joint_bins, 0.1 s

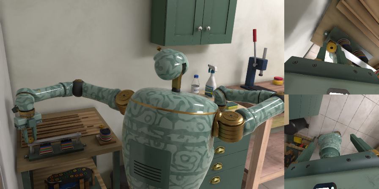R joints 114 37 -102 118 -113 98 -130, 432 -129 936, 0 0 -100, 0 -100 0, 110. L joints 134 84 55 90 -56 -114 -60, -194 609 957, -1 0 -100, 97 -22 0, 29. Torso joints 250. Base. Camera -859 -369 1564, 83 46 -33, 49 -87 2

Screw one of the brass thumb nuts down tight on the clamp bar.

128 128 128 128 128 128 128 255 126 128 130 130 129 128 86 54 128 128 128 128
